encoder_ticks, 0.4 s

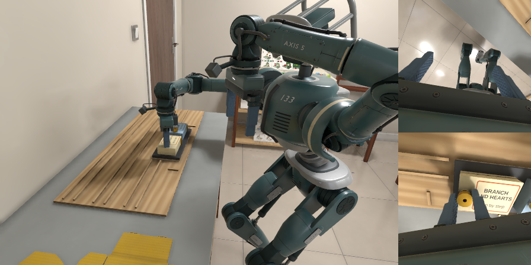R joints 86 35 -78 94 -93 99 -117, 488 -149 77, 1 1 -100, -8 -100 -1, 27. L joints -26 135 60 104 135 -99 51, 357 215 309, 0 0 -100, 0 -100 0, 110. Torso joints 256. Base. Camera 618 759 560, -25 -87 -43, -96 27 2
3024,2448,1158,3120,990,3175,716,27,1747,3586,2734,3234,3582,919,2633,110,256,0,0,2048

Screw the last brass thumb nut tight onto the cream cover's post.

3015,2444,1170,3116,987,3185,1307,0,1747,3585,2734,3234,3581,919,2632,110,256,0,0,2048
